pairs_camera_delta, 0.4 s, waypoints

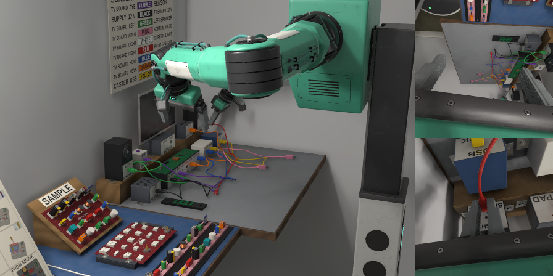R 18 -72 2634, -47 77 43, -37 27 -89, 11. L -59 -42 1578, 14 69 71, -89 -23 40, 110. Base. Camera 803, 1 -96 -29

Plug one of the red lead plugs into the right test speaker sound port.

R: position x=-9 y=-2 z=+5 rotation rx=+0.0 ry=+0.1 rz=-0.4 grip=-11 | L: position x=+0 y=+0 z=+0 rotation rx=+0.1 ry=+0.0 rz=+0.0 | base forward=+0 left=+0 turn_left=+0.0
